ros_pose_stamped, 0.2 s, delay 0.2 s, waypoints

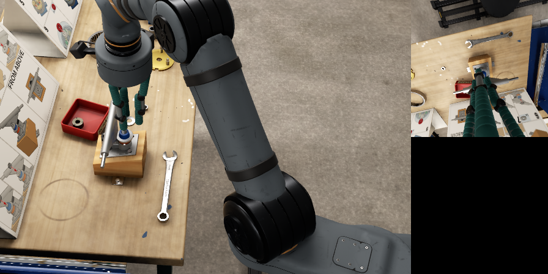R 455 -386 138, 0 0 -100, -49 87 0, 22. Camera 317 417 1076, -1 -63 -77, -100 -4 5
pose: {position: {x: 0.4546, y: -0.3862, z: 0.1377}, orientation: {x: 0.252, y: -0.968, z: 0.001, w: 0.002}}
gripper: {position: 0.0224}

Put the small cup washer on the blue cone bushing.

pose: {position: {x: 0.4663, y: -0.3766, z: 0.1341}, orientation: {x: 0.249, y: -0.968, z: 0.004, w: -0.002}}
gripper: {position: 0.0182}
